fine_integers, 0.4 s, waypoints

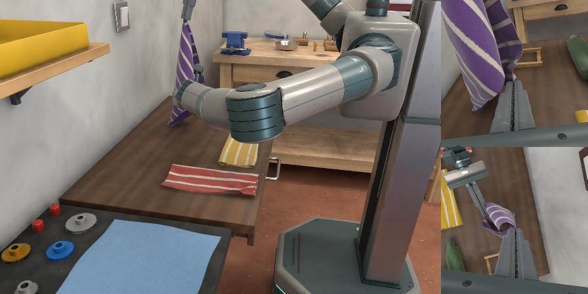R 641 14 1191, 21 20 -96, 92 -36 13, 1. L 589 82 913, 16 -89 -42, -99 -17 -3, 2. Base. Camera 279 1210 1333, 18 -88 -45, -98 -20 1
64107,1395,119135,-25149,-17476,-4560,84,58886,8201,91316,16640,-14397,10932,185,0,0,0

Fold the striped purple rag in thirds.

64490,567,119142,-27017,-12547,-4520,0,58518,11717,94375,17276,-15440,10379,70,-20,56,3
